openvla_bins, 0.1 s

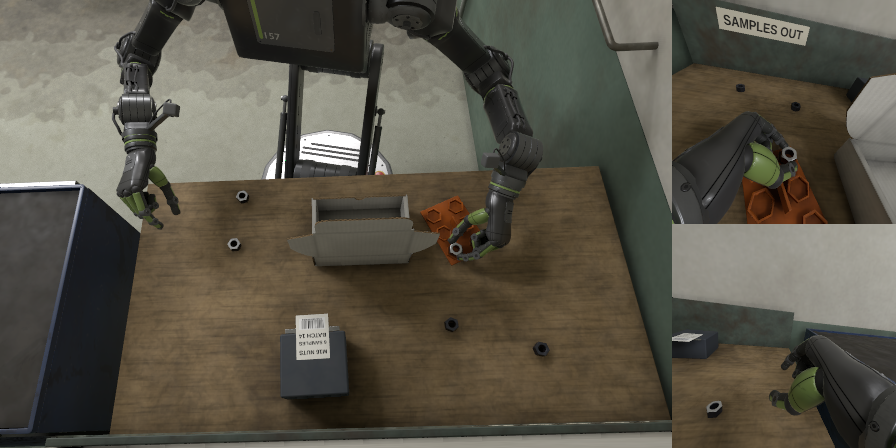R -338 -16 916, 44 81 39, -34 55 -76, 22, tips 15 21 125, 15 72 125, 6 43 74, -10 40 66, -22 39 60. L 253 49 946, -65 50 58, -34 -86 37, 12, tips 17 -28 124, 15 -65 125, 7 -45 62, -10 -42 56, -22 -42 51. Base. Camera 1774, -4 -39 -92

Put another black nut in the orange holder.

128 128 128 128 128 128 59 128 128 128 128 128 128 128 128 128 128 128 128 128 128 128 122 122 122 129 132 132 39 128 128 128 128 128 128 128 128 128 128 128 128 128 128 128 128 128 128
